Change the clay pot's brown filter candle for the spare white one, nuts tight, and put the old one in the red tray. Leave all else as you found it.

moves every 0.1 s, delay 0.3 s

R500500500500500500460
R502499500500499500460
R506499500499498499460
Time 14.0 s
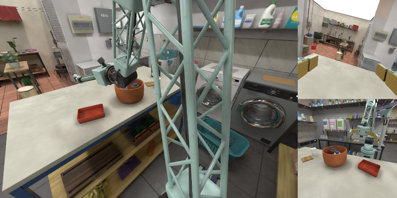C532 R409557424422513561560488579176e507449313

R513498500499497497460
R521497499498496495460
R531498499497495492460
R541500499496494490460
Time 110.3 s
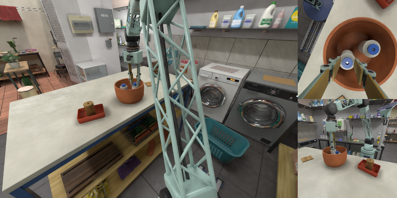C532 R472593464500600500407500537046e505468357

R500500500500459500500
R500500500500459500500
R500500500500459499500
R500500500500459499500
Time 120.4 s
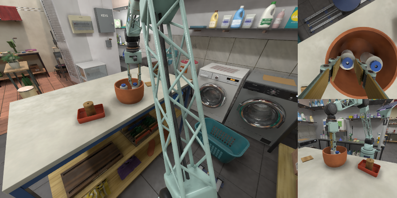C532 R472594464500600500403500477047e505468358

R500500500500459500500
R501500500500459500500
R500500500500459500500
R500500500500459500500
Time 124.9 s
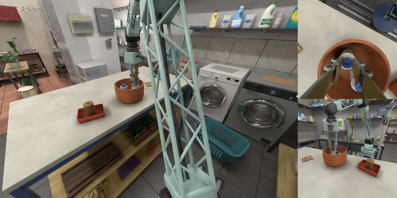C532 R473594464500600500450500413034e505468358

R500500500500542500500
R500500500500541500500
R500500500500541500500
R500500500500541500500
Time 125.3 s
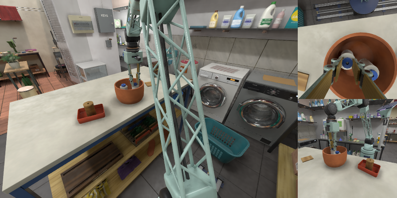C532 R473594464500600500409500458034e505468357

R500500500500541500500
R500500500500541500500
R500500500500541500500
R500500500500541500500
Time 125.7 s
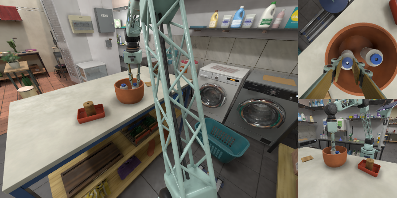C532 R473594464500600500402500518034e505468357

R500500500500541500500
R500500500500541500500
R500500500500541500500
R500500500500541500500
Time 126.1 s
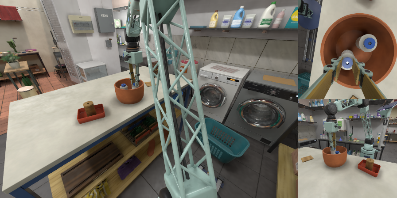C532 R472594464500600500429500571034e505468357

R500500500500541500500
R500500500500541500500
R500500500500541500500
R500500500500541500500
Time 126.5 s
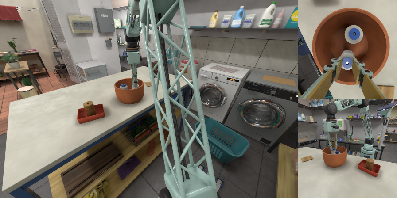C532 R472594464500600500482500598034e505468358

R500500500500542500500
R500500500500541500500
R500500500500541500500
R500500500500539500500
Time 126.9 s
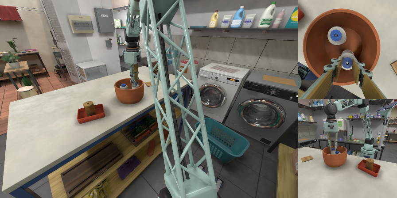C532 R472594464500600500542500591034e505468358

R500500500500524500500
R500500500500509500500
hold
hold
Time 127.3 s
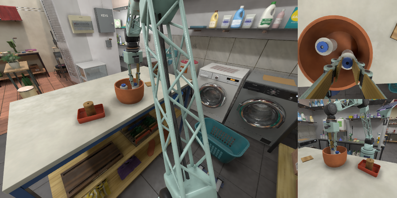C532 R472594464500600500586500551034e505469358

R500500500500499500513
hold
hold
hold
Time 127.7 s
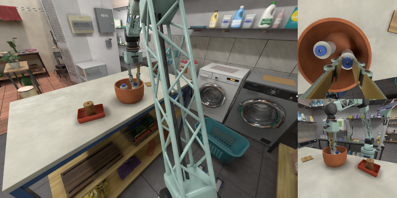C532 R472594464500600500590500544034e505469358

R500500500500498500500
R500500500500483500500
R500500500500468500500
R500500500500460500500
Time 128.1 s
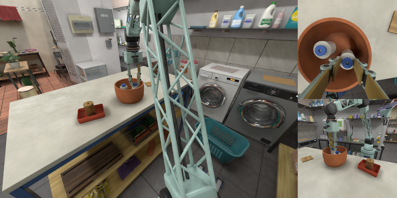C532 R472594464500600500589500545047e505469358

R500500500500458500500
R500500500500458500500
R500500500500459500500
R500500500500460500500
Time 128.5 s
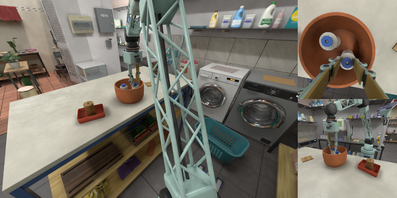C532 R472594464500600500560500580047e505469358

R500500500500459500500
R500500500500459500500
R500500500500459500500
R500500500500459500500
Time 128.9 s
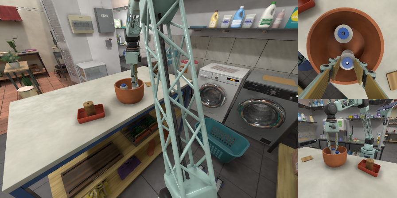C532 R472594464500600500503500600047e505468358

R500500500500459500500
R500500500500459500500
R500500500500459500500
R500500500500459500500
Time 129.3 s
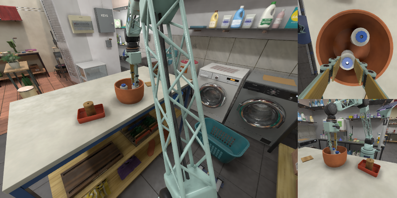C532 R472594464500600500445500583047e505468358

R500500500500459500500
R500500500500459500500
R500500500500459500500
R500500500500459500500
